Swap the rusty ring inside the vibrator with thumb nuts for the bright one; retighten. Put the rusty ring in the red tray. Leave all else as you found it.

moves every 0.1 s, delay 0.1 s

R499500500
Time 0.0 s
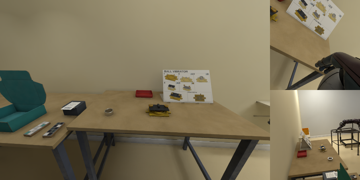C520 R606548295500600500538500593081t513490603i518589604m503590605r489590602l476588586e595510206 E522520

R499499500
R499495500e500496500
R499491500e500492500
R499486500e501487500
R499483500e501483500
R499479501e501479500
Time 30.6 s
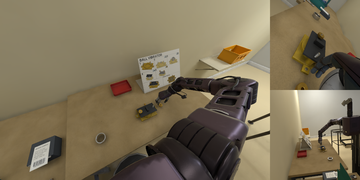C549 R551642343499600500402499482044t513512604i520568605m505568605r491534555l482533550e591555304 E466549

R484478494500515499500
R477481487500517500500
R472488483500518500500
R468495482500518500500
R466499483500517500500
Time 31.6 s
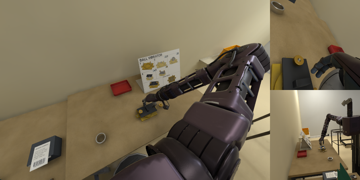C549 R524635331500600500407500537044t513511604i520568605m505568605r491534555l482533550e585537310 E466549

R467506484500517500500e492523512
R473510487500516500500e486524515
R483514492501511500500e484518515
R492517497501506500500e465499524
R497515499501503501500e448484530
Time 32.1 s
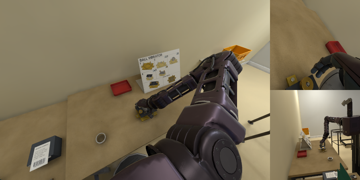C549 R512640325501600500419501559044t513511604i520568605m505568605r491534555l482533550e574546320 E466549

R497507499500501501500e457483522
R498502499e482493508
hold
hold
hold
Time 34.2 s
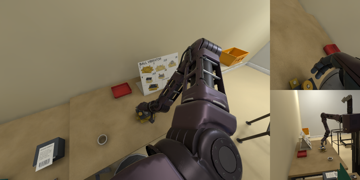C549 R513640320499600500419499559043t513511604i520568605m505565605r491534555l482533550e561538326 E466549

R499477499e500477500
R499482499e501483500
R499489499e500489501
hold
hold
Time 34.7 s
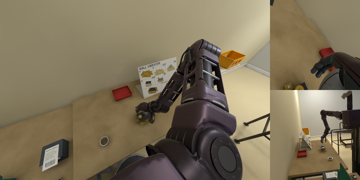C549 R513642320499600500419499559044t513511604i520568605m506568605r491534555l482533550e561541327 E466549

hold
hold
hold
R500499500
R502499502501501499500
R506497505502502499500
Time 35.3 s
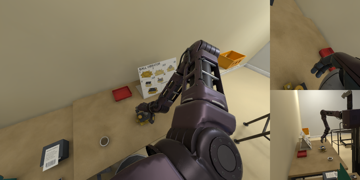C549 R513642320499600500419499559044t513511604i520568605m506568605r491534555l482533550e561541326 E466549

R510496509503503498500
R514494513504503497500
R518493516505504496500e515490491
R522491517505506495500e519490488
R526491517506507495500e522490486
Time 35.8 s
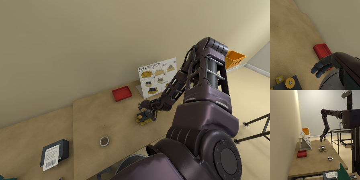C549 R520639326504600506423499564044t513511604i520568605m506568605r491534555l482533550e567536323 E466549

R528491517506507495500e522490485
R529492516505508495500e524492483
R529492514504509496500e525494481
R528494510504509497500e527499479
R526497507503509497500e528503478
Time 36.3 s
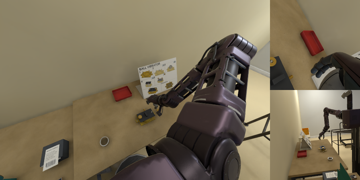C549 R533636334512599512431499572044t513511604i520568605m506568605r491534555l482533550e576533316 E466549

R522500503501508498500e525508479
R517504499500507499500e524512480
R511507496499506501500e522516481
R503510494497505502500e519522483
R496512492496503502500e515523487
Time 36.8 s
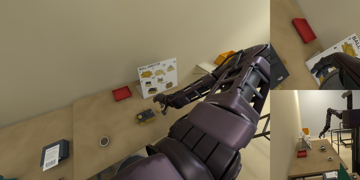C549 R544636335515598512441499581044t513511604i520568605m506568605r491534555l482533550e589538305 E466549

R489514491496501503500e511525491
R483514491496499504500e506526495
R477513491496497505500e504526498
R473511492496495504500
R470510492496493504500
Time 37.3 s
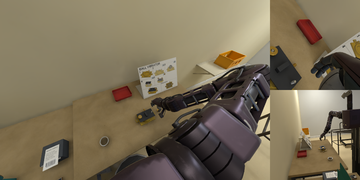C549 R538643331509599505442501581044t513511604i520568605m506568605r491534555l482533550e594550301 E466549

R469508493496492504500
R468506494497491504500e494520506
R470504495498491503500e490514511
R471502495499491502500
R473500497500491502500
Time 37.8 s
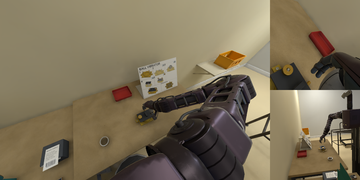C549 R523647327502600500431502573044t513511604i520568605m506568605r491534555l482533550e591561304 E466549

R476500497500491501500
R482499498500493501500e491503509
R485499498500494501500e491499510
R488498499501495501500e494500506
R491499499500497500500e496501504
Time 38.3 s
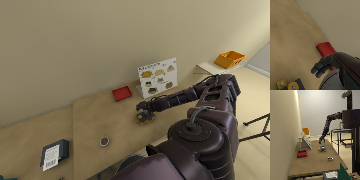C549 R513647326500600500422500563044t513511604i520568605m506568605r491534555l482533550e586564309 E466549

R495499499500498500500
hold
hold
hold
R499500499
R499505498
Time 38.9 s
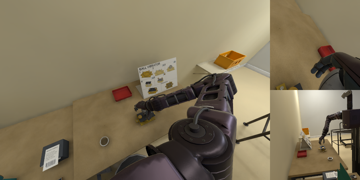C549 R510647326500600500420500560044t513511604i520568605m506568605r491534555l482533550e584564310 E466549

R500515496
R501526495
R501533495
R501532496
R500527498
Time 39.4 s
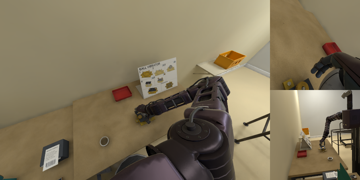C549 R511659324500600500420500560044t513511604i520568605m506568605r491534555l482533550e581571312 E466549

R499517499
R499508500
hold
hold
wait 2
R504499485
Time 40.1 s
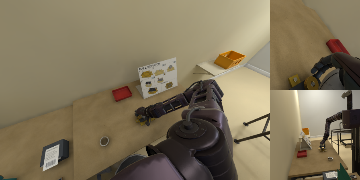C549 R511664325500600500420500560044t513511604i520568605m506568605r491534555l482533550e579574312 E466549

R508499472
R510499470
R509500479
R511500489m499491500
R513501496m499490499
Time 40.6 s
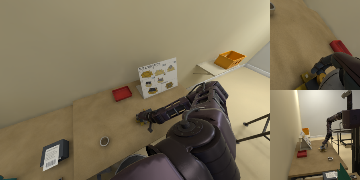C549 R515663315500600500420500559046t513511604i520568605m506572605r491534555l482533550e584574309 E466549

R514500507m499493499
R514501515m498495499
R513500523
R509501526m498503501
R502501525m499505502
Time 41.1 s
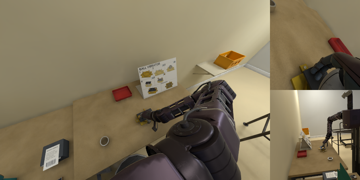C549 R520663318499600500419499559040t513511604i521566605m505561604r491534555l482533550e586570308 E466549

R494501520i499506500m500504501
R487501511i499508500m501503500
R485500503i500509500m501502500
R483500494i501509500
R482500485i502507500
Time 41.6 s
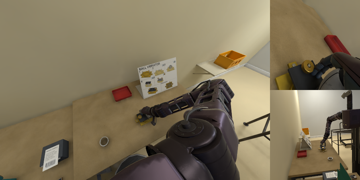C549 R519663325500600500420500560043t513511604i518567605m505567605r491534555l482533550e583571309 E466549

R484499477i502504500e493506504
R490499474i502497500
R497500475i501495500
R504500480i500495501m501490499
R510500488m500487498
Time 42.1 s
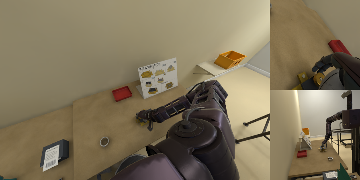C549 R514663316500600500420500560050t513511604i520571605m506577606r491534555l482533550e583574309 E466549

R513500496i500497500m499487498
R515500506m499492499
R513500515
R512501522m499499500
R508502525m499503501
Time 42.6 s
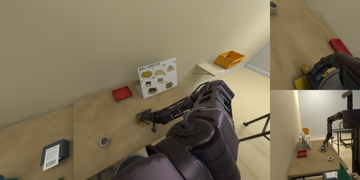C549 R520663318499600500419499559040t513511604i520567605m506560604r491534555l482533550e585570308 E466549

R502502524m499505501
R494502520i499507501m500505501
R488501512i499509501m500504501
R485501503i500510501
R483500493i501509500
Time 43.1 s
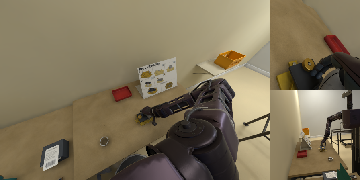C549 R520663325499600500420500560042t513511604i519566605m505567605r491534555l482533550e583570309 E466549

R483499485m500501500
R485499477
R490499475i502497500
R496500475i501495500
R504500479i500495500m502490499
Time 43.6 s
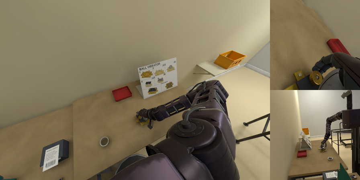C549 R514663319500600501420499560051t513511604i520573605m504576606r491534555l482533550e582573309 E466549

R510500487m501487498
R514500496m500487498
R514500506i500499500m499493499
R514501515
R513501523
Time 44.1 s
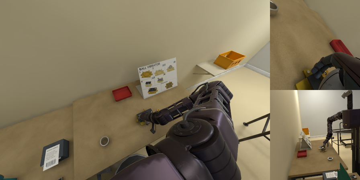C549 R518663315499600500419499559042t513511604i520568605m508563604r491534555l482533550e585571308 E466549

R509503526m498503501
R502503525m498505502
R494502520i499506501m499505501
R488501512i500509501m500504501
R484500504i500510501
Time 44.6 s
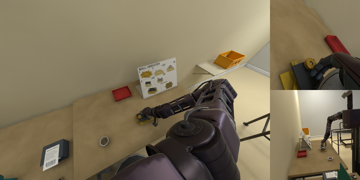C549 R520663325499600500420499560040t513511604i519562605m505566605r491534555l482533550e584570308 E466549

R476500498i501508500
R471500494e483510512
R479499496i501501500e487507509
R491499499i500497500
Ri500496500
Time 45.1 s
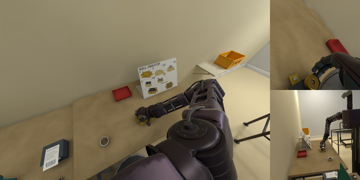C549 R511663324500600500420500560046t513511604i520572605m505567605r491534555l482533550e580573312 E466549

R500500499
hold
R501500492i500499500
R505499478
R509499472
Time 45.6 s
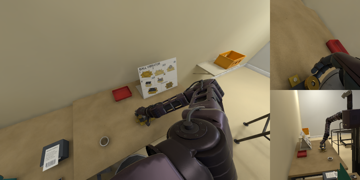C549 R512663323500600500420500560044t513511604i520568605m505567605r491534555l482533550e581573311 E466549

R509499475
R510500484m500493499
R512500492m499490498
R514500501m499492498
R515500510
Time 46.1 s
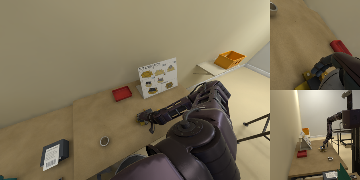C549 R516662314499600500420500559044t513511604i520568605m506568605r491534555l482533550e584572308 E466549

R514501520m498497500
R511502526m498501501
R505502526m498504502
R497502522m498504501
R490501515i500507500m500504501
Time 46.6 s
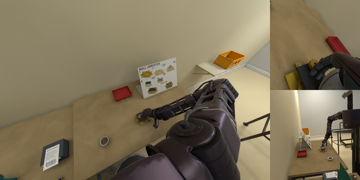C549 R522662323499600500420499560040t513511604i519562605m505564605r491534555l482533550e585569308 E466549

R486501507i501508500
R481500500
R474499496i501503500
R475499495
R485499498i500498500
